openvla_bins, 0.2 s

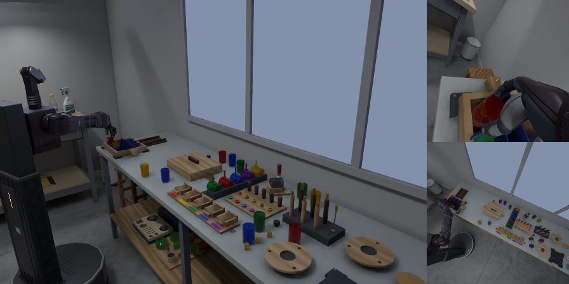R -753 -29 2255, 1 95 32, 15 -32 94, 59, tips 13 4 105, 20 75 106, 6 75 105, -8 33 54, -18 33 50. Base. Camera 732, -2 -95 -31

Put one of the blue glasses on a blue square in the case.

137 115 114 128 126 127 184 128 128 128 128 128 128 128 128 128 128 128 128 128 128 128 128 128 128
